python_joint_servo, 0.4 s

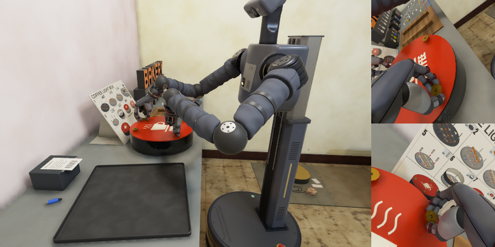R joints 45 30 -45 98 23 -87 50, 613 -175 98, 1 0 -100, 99 -15 1, 17, tips 8 27 123, 23 59 124, 7 60 124, -10 40 60, -21 40 54. L joints 57 35 -66 107 84 -68 -33, 441 30 99, 1 -1 -100, 7 100 -1, 16, tips 22 -31 124, 24 -66 126, 5 -59 123, -10 -41 59, -21 -40 53. Torso joints 651. Base. Camera 481 927 504, -8 -92 -37, -100 9 0
right.servo_j([0.793, 0.519, -0.779, 1.717, 0.404, -1.512, 0.873])
right.gripper.move(0.017)
right.move_thumb(0.008, 0.027, 0.123)
right.move_index(0.023, 0.059, 0.124)
right.move_middle(0.007, 0.060, 0.124)
right.move_ring(-0.010, 0.040, 0.060)
right.move_little(-0.021, 0.040, 0.054)
left.servo_j([0.992, 0.619, -1.150, 1.867, 1.474, -1.180, -0.568])
left.gripper.move(0.016)
left.move_thumb(0.022, -0.031, 0.124)
left.move_index(0.024, -0.066, 0.126)
left.move_middle(0.005, -0.059, 0.123)
left.move_ring(-0.010, -0.041, 0.059)
left.move_little(-0.021, -0.040, 0.053)
torso.move(0.651)
base.move(0.000, 0.000, 0.000)

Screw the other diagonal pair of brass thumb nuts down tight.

right.servo_j([0.798, 0.468, -0.787, 1.704, 0.300, -1.619, 1.015])
right.gripper.move(0.018)
right.move_thumb(0.008, 0.026, 0.123)
right.move_index(0.024, 0.060, 0.124)
right.move_middle(0.007, 0.062, 0.124)
right.move_little(-0.021, 0.040, 0.053)
left.servo_j([1.010, 0.580, -1.151, 1.798, 1.588, -1.255, -0.771])
left.gripper.move(0.017)
left.move_thumb(0.021, -0.030, 0.124)
left.move_index(0.023, -0.067, 0.126)
left.move_middle(0.004, -0.061, 0.123)
left.move_ring(-0.010, -0.040, 0.059)
left.move_little(-0.021, -0.040, 0.054)
